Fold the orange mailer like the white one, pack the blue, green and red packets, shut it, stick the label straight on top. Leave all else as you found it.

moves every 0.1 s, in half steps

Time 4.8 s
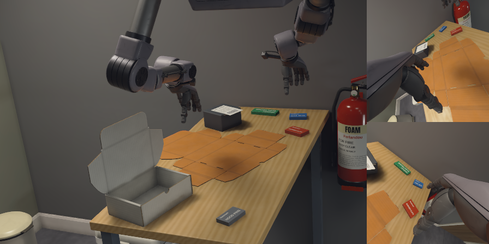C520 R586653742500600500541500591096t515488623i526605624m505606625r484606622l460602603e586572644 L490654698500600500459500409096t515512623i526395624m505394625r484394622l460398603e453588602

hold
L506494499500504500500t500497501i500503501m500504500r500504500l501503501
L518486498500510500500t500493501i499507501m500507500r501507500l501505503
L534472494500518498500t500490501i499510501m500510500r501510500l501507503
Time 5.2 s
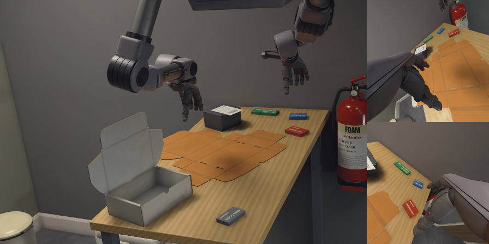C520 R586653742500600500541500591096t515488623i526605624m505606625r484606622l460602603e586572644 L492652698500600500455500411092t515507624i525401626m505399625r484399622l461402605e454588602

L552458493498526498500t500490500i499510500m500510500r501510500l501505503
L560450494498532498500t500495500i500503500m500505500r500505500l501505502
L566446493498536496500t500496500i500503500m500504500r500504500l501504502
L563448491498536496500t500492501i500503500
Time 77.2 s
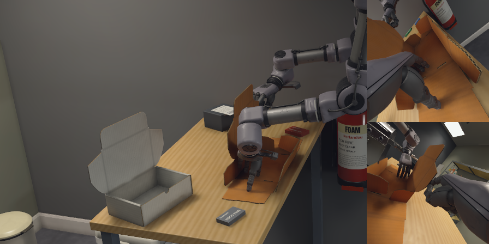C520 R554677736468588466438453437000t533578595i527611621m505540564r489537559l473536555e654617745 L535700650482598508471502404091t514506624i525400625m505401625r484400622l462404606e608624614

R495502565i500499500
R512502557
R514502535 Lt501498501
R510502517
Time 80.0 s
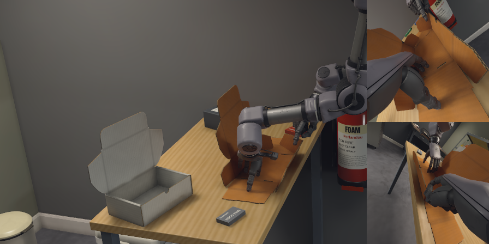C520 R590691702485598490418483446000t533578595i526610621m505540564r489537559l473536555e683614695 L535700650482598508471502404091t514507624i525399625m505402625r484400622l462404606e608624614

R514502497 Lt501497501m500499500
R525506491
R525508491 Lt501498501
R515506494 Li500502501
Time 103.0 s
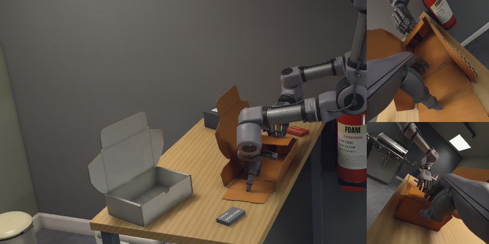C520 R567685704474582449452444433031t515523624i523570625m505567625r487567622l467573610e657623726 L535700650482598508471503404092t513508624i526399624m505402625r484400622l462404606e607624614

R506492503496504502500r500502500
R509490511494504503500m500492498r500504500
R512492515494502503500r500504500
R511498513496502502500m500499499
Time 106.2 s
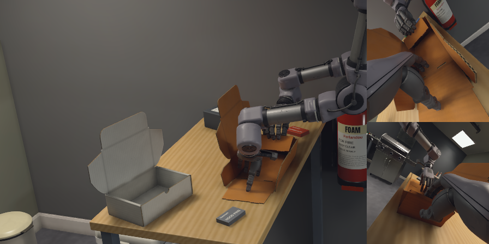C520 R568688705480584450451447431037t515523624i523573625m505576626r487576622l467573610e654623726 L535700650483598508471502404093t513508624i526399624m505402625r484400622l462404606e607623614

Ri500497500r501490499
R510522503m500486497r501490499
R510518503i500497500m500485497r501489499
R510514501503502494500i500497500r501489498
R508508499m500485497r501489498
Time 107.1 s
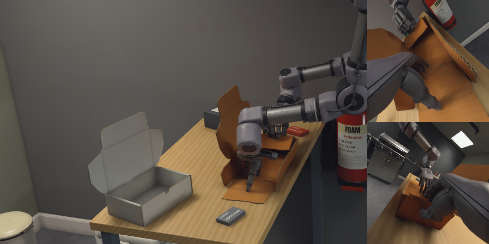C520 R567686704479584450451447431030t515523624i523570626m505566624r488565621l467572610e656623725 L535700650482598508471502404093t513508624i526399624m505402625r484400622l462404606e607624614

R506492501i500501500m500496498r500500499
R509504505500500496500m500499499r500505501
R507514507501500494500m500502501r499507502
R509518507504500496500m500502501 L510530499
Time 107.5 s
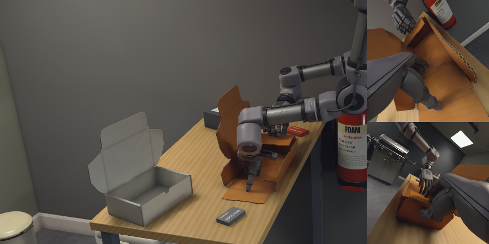C520 R568685705480584449450447432031t515523625i523571626m505566623r487569621l467572610e656623726 L535700650482598508471503404093t513508624i526399624m505402625r484400622l462404606e607623614

R507522507506500495500m500502502
R507526505506500495500r500501500
R504526504m500498501
R506522503504500498500m500497500
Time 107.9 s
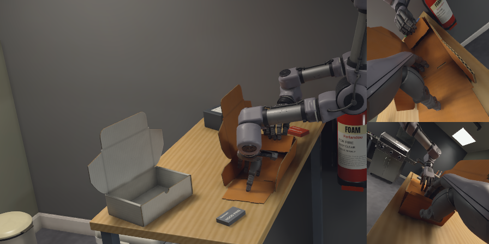C520 R568688705481585451450449430034t515523624i523571626m505572625r487574622l467573610e655623726 L535700650482598508471503404093t513508624i526399624m505402625r484400622l462404606e607623614

R507520505
Rr500496499
hold
Rm500496499r500495499l501495500 L512530499
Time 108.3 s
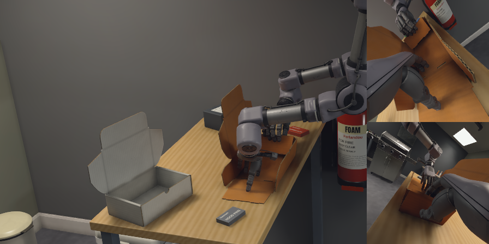C520 R568689705481585452450449430034t515522624i523571626m505572626r487574622l466576609e654623726 L535700650482598508471502404093t513507624i526398624m505402625r484400622l462404606e607623614

hold
R506514501499502492500r501494499l501494500
R504522498497502488500m500496499l501493500
R501528492494500485500m500496499r501494499
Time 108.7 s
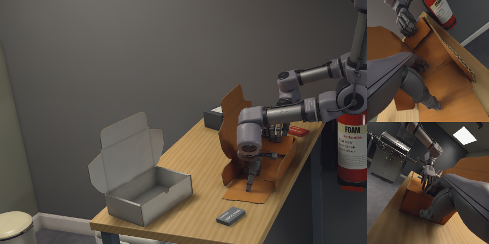C520 R568691704483585451449450430033t515522624i523571626m505570625r487573621l466575609e653623725 L535700650482598508471502404093t513507624i526398624m505402625r484400622l462404606e607623614

R501526490494500485500l502492499
R501526490497502486500r500495500
R505530487499502490500m500501501l502493499
R507528489m500503501r500498500
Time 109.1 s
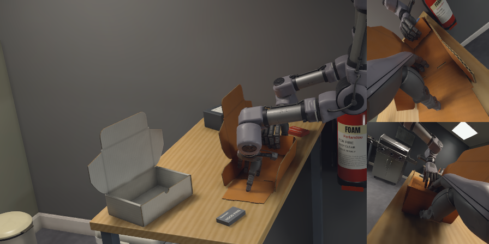C520 R567695701489585448446451431035t515520625i523571626m505568625r487569622l466573609e647624723 L535700650482598508471503404093t513508624i526399624m505402625r484400622l462404606e607624614

R509518493499502494500l501493500
R510512497t501505500r500499500
Rm500501500r500500499l502492500
Rt501507499r500500499l502493500
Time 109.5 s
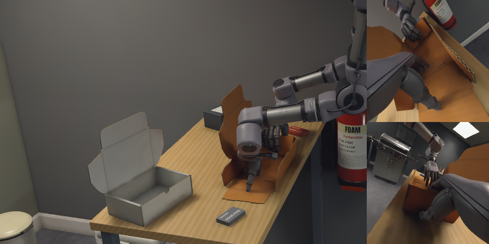C520 R567696701490586449446452431038t514518625i523571626m505571625r487569621l467573609e646624722 L535700650482598508471503404093t513508624i526399624m505402625r484400622l462404606e607623614

R512514499499502494500t501503500i500496500m500496500r500499500l501497501
R514520499505500491500i499494500m500495500r500501501l500499501
R516522500509500489500i499494500m500495500l500499500
R516520502511498487500i499494500m500499500l500499500
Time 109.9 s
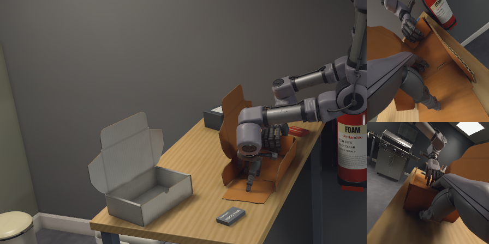C520 R567697701492588454446457428032t515520625i522566626m505568626r487572622l466576609e647624720 L535700650482598508471503404093t513508624i526399624m505402625r484400622l462404606e607623614

R517516504510498485500i499494500l500499500
R515508505510500485500t500506499i500496499m500497499r500498499
R513502507509500487500t501518496i499490497m500493498r500497499
R511498507507498489500t503529491i499484494m500490497r500496499l500497500
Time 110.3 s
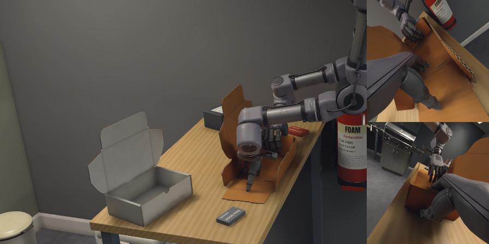C520 R567698701499592461444467423026t515525624i522565626m505569626r487572622l466576609e647625717 L535700650482598508471502404093t513507624i526398624m505402625r484400622l462404606e607624614

R509496507505498491500t503529490i499481493m500488496r500495499l500497500
R507494507t504528489i498479492m500486495r500494499l500496500
Rt504527490m500486495l500496500
R507494507r500494499l500496500
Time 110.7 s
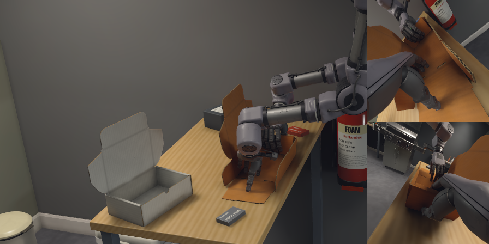C520 R568697702502593464444471422021t514529624i522563626m505567626r487570622l466574609e646625716 L535700650482598508471502404092t513507624i526398624m505402625r484400622l462404606e607624614

Rl500496500
R505496508
R505496508
Rt505528489l499497500
hold
Rr500495499l499497500
Rl499497500
Rl499497500
Rr500494498l499497500
Rl499497500
Rl499497500
Rt505528489r500495499l499497500
R505494508l498497500
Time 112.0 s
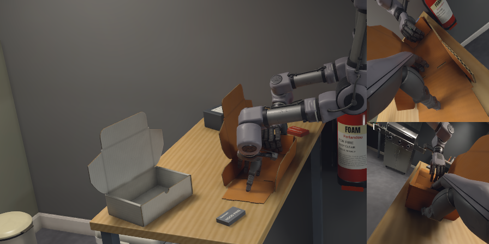C520 R568696702503593464445471422021t515529624i522563626m505566626r487569622l466573609e646625716 L535700650482598508471503404092t513507624i526398624m505402625r484400622l462404606e607623614

Rl498497500
Rl498497500
Rl498497500
Rl498497500
Rl498497500
Rl498497500
Rt506528489l498497500
Rl498497500
Ri499481493l498497500
Rl498497500
R505494508l497497500
Rl497497500
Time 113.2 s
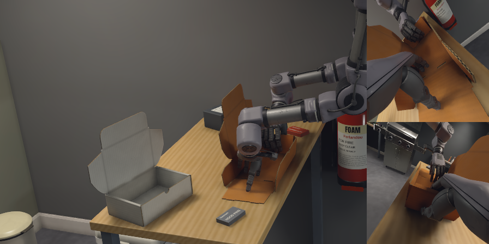C520 R568696702503593464445471422021t515529624i522563626m505566626r487569622l466573609e646625716 L535700650482598508471503404092t513507624i526398624m505402625r484400622l462404606e607623614

R505494508l497497500
Rl497497500
Rl497497500
Rl497497500
Rl497497500
Rm500487495l497497500
Rl497497500
Rl497497500
Ri499482493r500494498l497497500
R503494508l497497500
R503492508l496497500
Rr500495499l496497500
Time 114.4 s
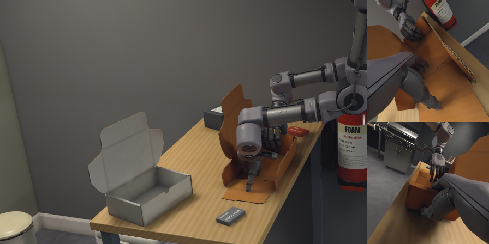C520 R568695702503593464445472421021t515528624i522562626m505566626r487569622l466573609e646625716 L535700650483598508471503404092t513507624i526398624m505402625r484400622l462404606e607623614

Rl496497500
Rl496497500
Rl496497500
Rl496497500
Rl496497500
Rl496497500
Rl496497500
R507504507t503516495i499490497m500493497r500497499l498499500
R513520505t500502500i500499500m500499500r500499500
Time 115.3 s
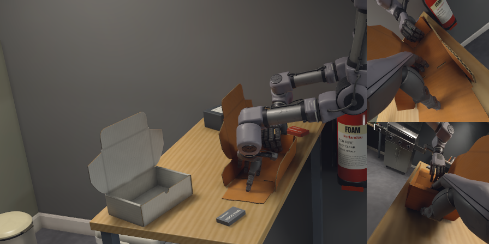C520 R568697702503593464445471422022t515528624i522563626m505566626r487570622l466573609e646625716 L535700650482598508471503404093t513507624i526398624m505402625r484400622l462404606e607623614

R516530502t500499500i500501500m500501500r500501500l500501500
R518528502
R518528502t501500500i500500499r500501500l500501500
R521526504t501500500m500500499
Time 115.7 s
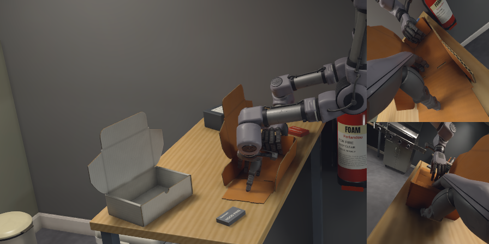C520 R568699702501593464446471421026t515527624i522566626m505569627r487572622l466577609e646625716 L535700650482598508471502404093t513508624i526398624m505402625r484400622l462404606e607623614

R520528502t500498500i500500499m500501499r500501500l500501500
Rm500500499
Rt499496501i500498500m500497499r500499499l501497501
R520526500t499502500i500495499m500496499 L512528499
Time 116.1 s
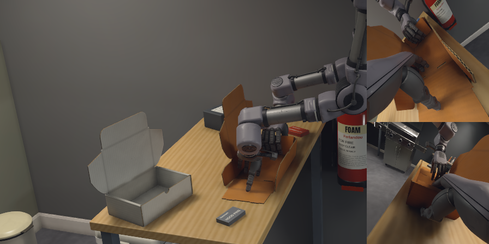C520 R568699702501594466446471421027t516527623i522568626m505571626r487574622l465579609e646625715 L535700650483598508471502404093t513508624i526398624m505402625r484400622l462404606e607623614

Rt500508499i499491498m500494498r500498499l501496501
Rt501515497i499488497m500493498r500498500l500497501
R520526500495504492500i499490497
Rt500511498i499492498l500498500
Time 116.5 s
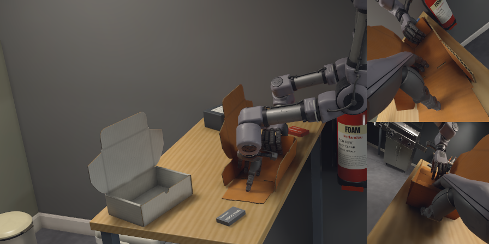C520 R568699702501594467446472420022t516529623i522565625m505568625r487572622l465579609e646625715 L535700650483598508471502404093t513508624i526398624m505402625r484400622l462404606e607623614

Rt500509498i499493498m500496499r500498500l500498500
R518518502t500515496i499490497m500495498
R513502505t502525491i499485495m500491497r500496499l501496501
R509492505t502526490i499484494r500496499
R505488506t503527489i499483494m500490497r500496499
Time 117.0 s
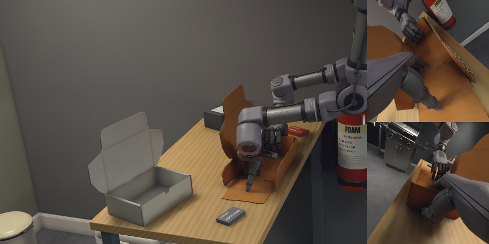C520 R568699702502594466445473421020t514530623i522563625m505567625r487570621l465578609e646625715 L535700650482598508471502404093t512507624i526398624m505402625r484400622l462404606e607624614

R503486508t504528489l500498500
R501486508t505529488m500491497l500499500
Ri499485495l500498500
L512530499
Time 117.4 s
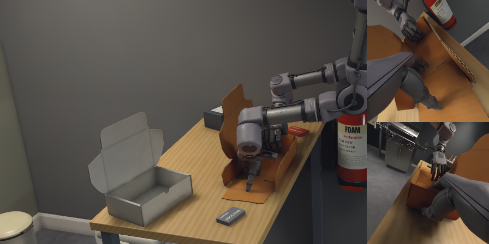C520 R568697702504594465445473421019t514530623i522562625m505565625r487569621l465578609e646625715 L535700650482598508471503404092t512507624i526397624m505402625r484400622l462404606e607624614

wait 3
Rt506530488l499497500
Rm500492497r500498500l499497500
R501492508t507530488l499497500
Rl499497500
Rr500497500l499497500
Rl499498501
Rl498498501
Rr500497499l498498500
Rt507531487l498498500
Rr500497499l498498500
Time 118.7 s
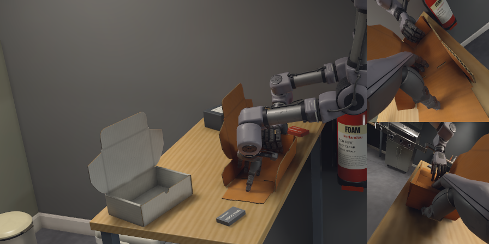C520 R568697702504594466446473421019t515529624i522562625m505565625r487568622l466576609e646625715 L535700650482598508471503404092t512507624i526397624m505402625r484400622l462404606e607624614

Rl498498500
Rl498498500
Rl498498500
Rl498497501
R501492508l498497501
Rl497498500
Rt507531487l497498500
Rl497498500
Rl497498500
Rl497498500
Rl497498500
Rl497497501
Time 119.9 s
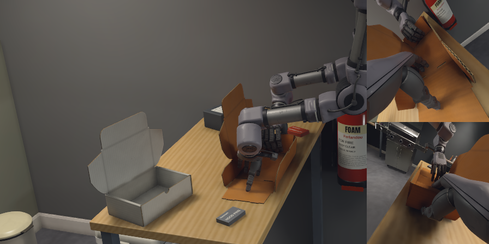C520 R568697702504594466446473420019t515529624i522562625m505565625r487568622l466577609e646625715 L535700650482598508471503404092t512507624i526397624m505402625r484400622l462404606e607624614

Rt508531487l497497501
Rl497497500
R501492510l496498500
R501490508l496498500
Rl496498500
Rl496497500
Rl496497500
Rl496497501
Rl496497501
Rl496497501
Ri499486495m500493497r500498500l496497500
Rl496498500
Rl496498500
R499492508r500497499l496497500
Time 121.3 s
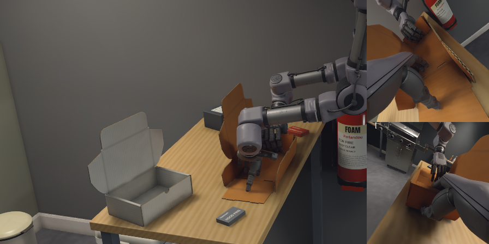C520 R568696702504594466446473420019t516529624i522562625m505565625r487568622l466577609e646625715 L535700650482598509471503404092t512507624i526397624m505402625r484400622l462404606e607624614

R499490508l496497500
Rl495497500
Rl495497501
Rl495497501
Rl495497501
Rl495497500
Rt507532486l495497500
Rl495497500
Rl495497500
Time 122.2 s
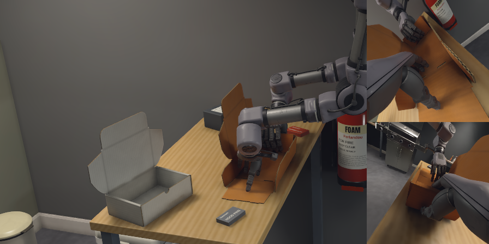C520 R568696702504594466446473420019t516529624i522562625m505565625r487568622l466577609e646625715 L535700650482598509471503404092t512507624i526397624m505402625r484400622l462404606e607624614

R503502508t504518494i499492498m500496499r500499500l497498500
R508520503t500502500i500499500m500499500r500499500l499500500
R512530501t500499500i500501500m500501500r500501500l500501500
R514526499
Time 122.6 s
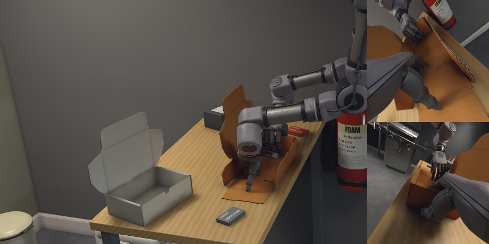C520 R568699702502594465445472421023t515527624i522564626m505567626r487570622l465578608e645625715 L535700650482598508471502404093t512508624i526398624m505402625r484400622l462404606e607623614

R516524500t501500499i500500499m500500499r500501500l500501500
R518526500t500499500i500500499m500500499l500501500
R520526498i500501500m500501500r500501500
R520528498t499496501r500499499l501496501
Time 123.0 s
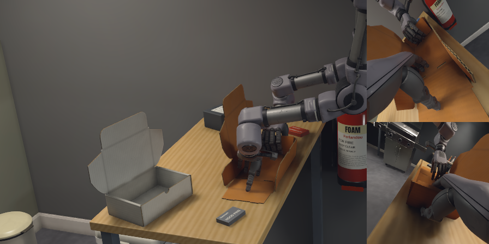C520 R568699702501594466445472421024t516528623i522566625m505569626r487572622l465581608e646625715 L535700650482598508471502404093t512508624i526398624m505402625r484400622l462404606e607623614

Rt499500501i500497500m500498500r500498499
Rt500505500i500494499m500496499
Rt500511498i499492497m500495498l501496501
Rt500509499i499493498
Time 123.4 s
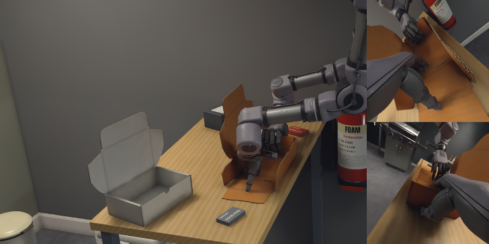C520 R568699702501594467446473420020t516530623i522563625m505567625r487570621l465580609e646625715 L535700650482598508471502404093t512508624i526398624m505402625r484400622l462404606e607623614

Rt499507499i500495499m500497499
Rt499505499i500496499
Rt499504500
R518518498t500510498i499493498m500496499r500499500
R512502503t501521494i499488496m500494498r500497500
R509490505t502526490i499485494m500492497r500496499l501496501
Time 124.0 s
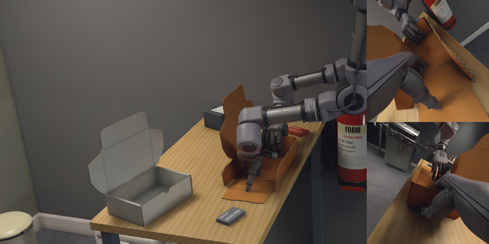C520 R568699702503594467446473420018t515530623i522561625m505565625r487568621l465579609e646625715 L535700650482598508471502404093t512507624i526397624m505402625r484400622l462404606e608624614

R505486506t503528489i499485494m500492497r500496499
R501486506t504528489i499486495m500492498
R498488504m500494499r500498500l500497500
R499490506t506529488i499488496r500498500l500497500
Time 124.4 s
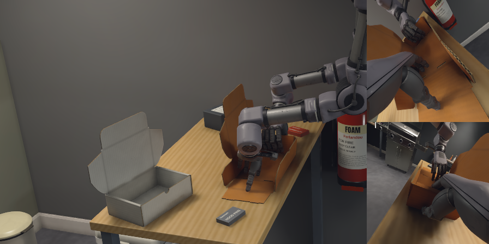C520 R569697702504594466445474421014t514531623i521558624m505561624r488565621l466577609e646625715 L535700650482598508471503404093t512507624i526397624m505402625r484400622l462404606e607624614

Rt506530487i499487496m500494498l500497500
Rr500498500l499497500
Rl499497500
Rt506530487r500498500l499497500
Rr500498500l499497500
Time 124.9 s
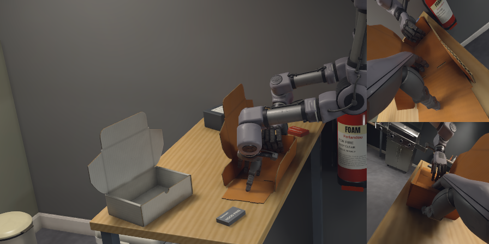C520 R569697702504594466445473421012t514531623i521557625m505560624r488563621l466576609e646625715 L535700650482598508471503404093t512507624i526397624m505402625r484400622l462404606e607624614

Rm500496498l499497501
R498492504t507530487r500497499l499497501
Ri499489495l499497500
Rt507531487l498498500
Rl498498500
Rl498497500
Rl498497500
Rl498497500
Rl498497501
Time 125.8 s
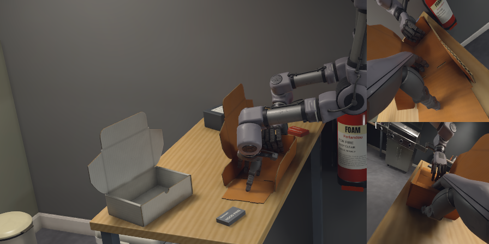C520 R568697702504594466446473420012t515531624i521557625m505560625r488563621l466576609e646625715 L535700650482598508471503404093t512507624i526397624m505402625r484400622l462404606e607624614

Rm500496499l498497501
Ri499489496l497497500
Rl497497500
R498492504t507531486l497498500
Rl497497500
Rl497497500
Rl497497500
Rl497497501
Rt508531486l496497501
Rl496497500
Rl496497500
Rl496497500
Rl496497500
R498492504l496497500
Rl496496501
R498490504l495497501
Ri499490496l495496501
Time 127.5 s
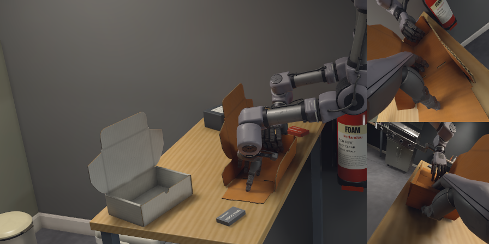C520 R568696702504594466446473420012t516531624i521557625m505560625r488563621l466576609e646625715 L535700650482598508471503404093t512507624i526397624m505402625r484400622l462404606e607624614

Rl495497500
Rl495497500
Rl495497500
Rl495497500
Rl495496500
Rl495496500
Rl495496501
Rl494497501
R496492504l494496501
R496490504l494497500
Rl494497500
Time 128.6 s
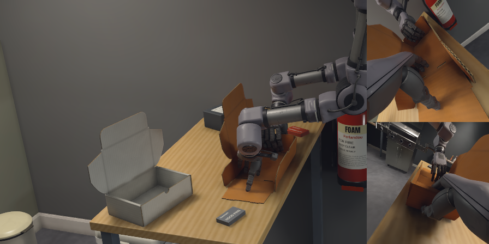C520 R568696702504594466446474420012t516531624i521557625m505560625r488563621l466576609e646625715 L535700650482598509471503404093t512507624i526397624m505402625r484400622l462404606e607624614

Rm500497498l494497500
Rl494496500
Rl494496500
Rl494496501
Rt508532485m500497499l494496501
Rl494496501
Rl493497500
R500502504t504518494i500495498m500498499r500499500l497498500
R508520503t500502500i500499500m500500499r500499500l499500500
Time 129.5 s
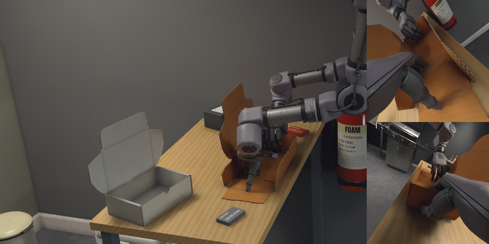C520 R568696702504594466446473420012t516532624i521557625m505560625r488563621l466576608e646625715 L535700650482598508471503404093t512507624i526397624m505402625r484400622l462404606e607624614

R512530501t500499500i500501500m500501500r500501500
R514526501l500501500
R518528500t500500499i500500499m500501500r500501500l500501500
R520528502i500501500m500501500r500501500
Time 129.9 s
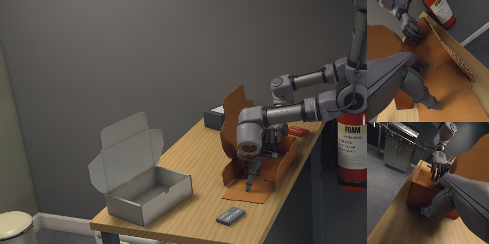C520 R568699702501594465446471421017t516529624i522559625m505562625r488565621l465580608e646625716 L535700650482598508471502404093t512507624i526397624m505402625r484400622l462404606e607623614

R520528500t500496500i500504500m500504500r500504500l500501501
R520528500t499495501i501508500m500505500r499506500l500498501
R522528500i501508500m500505500r499506500l500498501
Rt497494502m500504500l500498501
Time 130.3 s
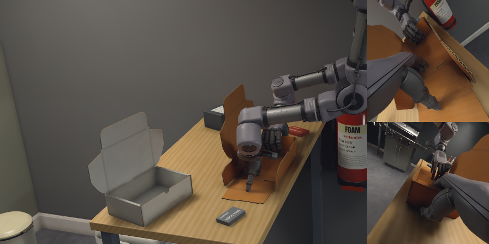C520 R568699702500594467446472421023t517529623i522567625m505568625r487571621l464584608e647625715 L535700650482598508471502404093t512507624i526397624m505402625r484400622l462404606e607623614

Rt498496502i500499500m500499500r500497500l501495502
Rt498501501i500494500m500496500r501492500
Rr500497500l501495501
Rr500499500l501497501
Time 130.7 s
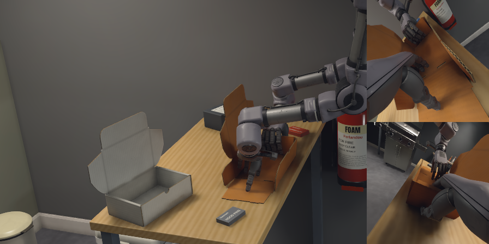C520 R568699702500594467446472420020t517530623i522564625m505566625r487568622l464583609e646625715 L535700650482598508471502404093t512507624i526397624m505402625r484400622l462404606e608623614

Rt499502500i500498499m500498499r500498499
R518520500r500499500
R512504501l501497501
R506492501r500499500
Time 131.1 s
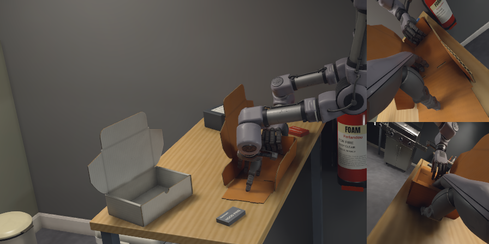C520 R568699702501594467446473421020t516529624i522563624m505566625r487568622l464584609e646625715 L535700650482598508471502404093t512507624i526397624m505402625r484400622l462404606e608624614

R504488504t500504499i500498500l500498500
R502488504t501506499m500498500l500499500
R500490504t501507499i500497500
Rt501508498i500496499m500497499r500498499l500499500
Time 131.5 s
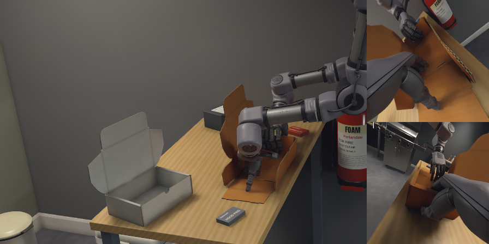C520 R568697703503593465444472422018t516530624i522562625m505565625r487568622l464583609e646625716 L535700650482598508471502404093t512508624i526397624m505402625r484400622l462404606e607624614

Rt501509498i500495499m500496499
Rt501510497i500495499m500496499
R502498500t501512497l500498500
Rt502513496i500495498m500497499
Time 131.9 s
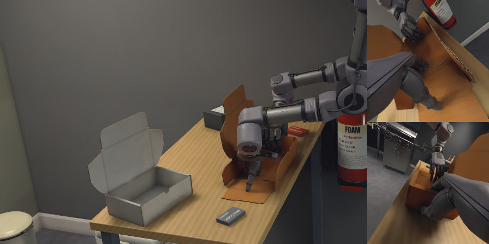C520 R568696703503593464444472422014t516531624i522559625m505562624r487566621l465581609e646625716 L535700650482598508471502404093t512508624i526398624m505402625r484400622l462404606e607624614

Rt502514495m500497499l500498500
Rt502515495i500495498m500497499l500498500
Rt502516495i500495499r500499500l500498500
R500496498t502517495m500497500l500498500
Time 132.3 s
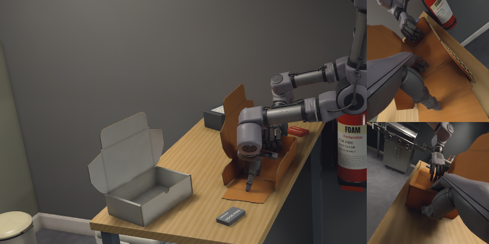C520 R568697703503593464444472422011t516533623i521557624m505560624r488566621l465579609e646625716 L535700650482598508471503404093t512508624i526398624m505402625r484400622l462404606e607624614

Rt503518494i500494499l500497500
R500498498t503520493i499493498m500496499r500499500l499497500
Rt503522492i499493498m500496499l499497500
Rt503523491i499493497r500499500l499497500
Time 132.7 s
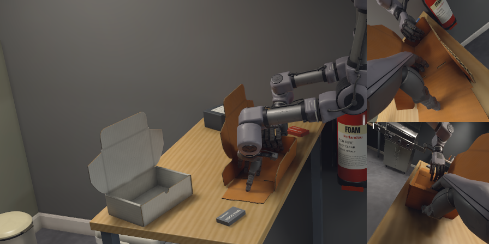C520 R568696703503593465444472422007t516534623i521554624m505557624r488565621l466577609e646625716 L535700650482598508471503404093t512508624i526398624m505402625r484400622l462404606e607624614

Rt504524490i499493497m500497499r500499500l499497501
Rt504526489i499492497m500497499r500498500l499497501
Rm500497499l498497500
Rt504528488r500498500l498498500
Rt504529487i499491496m500497499r500498500l498498500
R500496496r500498500l497498500
Rt505530486i499490496m500496498r500498500l497498500
